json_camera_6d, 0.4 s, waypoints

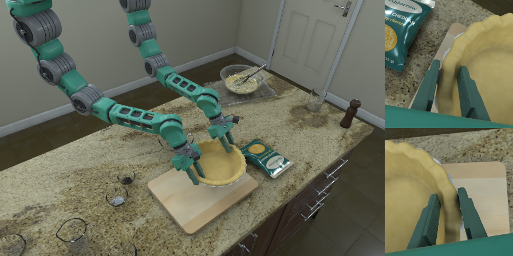R 30 206 1105, 44 86 25, -62 50 -61, 30. L 169 94 1242, 44 86 25, -61 49 -62, 29. Base. Camera 994, 3 -76 -65
{"right": {"position": [0.030, 0.206, 1.105], "rotation": [0.652, -0.115, -0.749, -0.615, 0.497, -0.612], "gripper": 0.030}, "left": {"position": [0.169, 0.094, 1.242], "rotation": [0.659, -0.121, -0.743, -0.612, 0.488, -0.622], "gripper": 0.029}, "base": [0.000, 0.000, 0.000]}

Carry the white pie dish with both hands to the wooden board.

{"right": {"position": [0.036, 0.200, 1.102], "rotation": [0.652, -0.123, -0.748, -0.616, 0.490, -0.617], "gripper": 0.000}, "left": {"position": [0.171, 0.091, 1.237], "rotation": [0.651, -0.125, -0.748, -0.615, 0.491, -0.617], "gripper": 0.000}, "base": [-0.022, -0.031, -0.015]}
